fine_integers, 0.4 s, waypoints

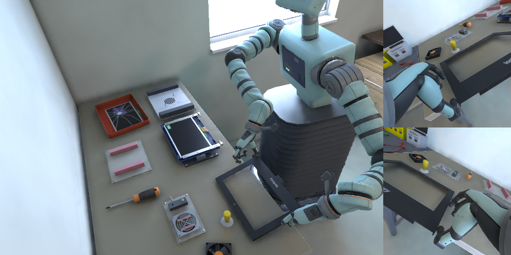R 444 293 39, -5 37 -93, 99 16 0, 33, tips 11 8 92, 13 71 93, 5 36 62. L 402 558 38, 5 -37 -93, -99 -14 0, 33, tips 12 -8 92, 13 -71 93, 5 -37 62. Base. Camera 747 937 797, -12 -76 -64, -97 23 -8
44357,29268,3920,-18364,-21539,-3619,3298,1135,790,9210,1324,7050,9289,497,3646,6204,40233,55785,3775,21619,-18672,4176,3306,1156,-794,9191,1281,-7055,9258,544,-3667,6223,0,0,0

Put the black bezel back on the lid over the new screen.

44260,29428,936,-18400,-21489,-3633,3343,1744,722,9267,1335,7051,9285,499,3660,6149,40313,55548,774,21672,-18613,4201,3339,1856,-794,9191,1279,-7035,9255,475,-3674,6190,-8,-1,2
